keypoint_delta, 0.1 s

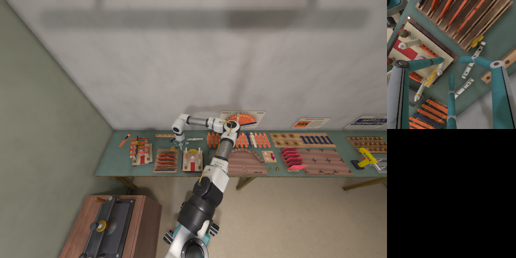R -111 1000 554, -1 100 0, -17 0 99, 41, tips 0 -27 199, 23 13 199, -23 14 199. Base. Head -59 53. Camera 1151, 0 80 60, 100 0 0

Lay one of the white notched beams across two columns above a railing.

R485524556502500502497499501t500500500i500501500m500500500 B500500500 E501500
